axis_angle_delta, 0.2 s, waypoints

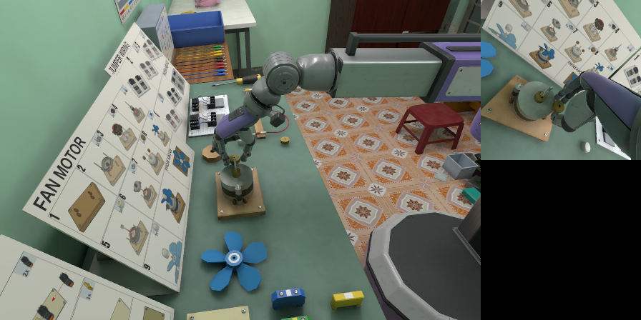R 814 -9 87, -1 -1 -100, 100 -8 -1, 26, tips 14 27 122, 24 67 123, 5 68 123, -8 30 71, -17 30 62. Base. Camera 816 528 538, -2 -76 -65, -99 9 -7

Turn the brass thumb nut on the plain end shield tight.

position: 0.0 -0.1 0.0; rotation: 0.02 -0.01 1.00 28.0; gripper: 3.1; thumb: 0.1 -0.3 0.0; index: 0.0 0.3 0.0; middle: 0.1 0.2 0.0; ring: -0.1 0.1 0.3; little: -0.1 0.2 0.5
base: 0.0 0.0 0.0
